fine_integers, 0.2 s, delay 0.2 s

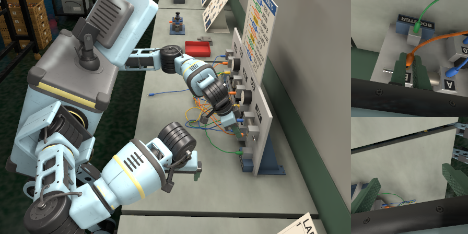R 406 -342 240, 0 33 -94, -100 1 0, 110. L 648 -57 169, 52 -1 -86, 2 100 0, 13. Base. Camera 391 -944 912, 2 80 -60, 100 0 2
40605,-34225,24009,-20289,20493,3457,10960,64828,-5661,16900,284,25989,-93,1256,0,0,0

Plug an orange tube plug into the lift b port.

40620,-34244,23997,-20287,20493,3459,10960,66188,-5632,16984,281,25978,-102,0,1,12,0
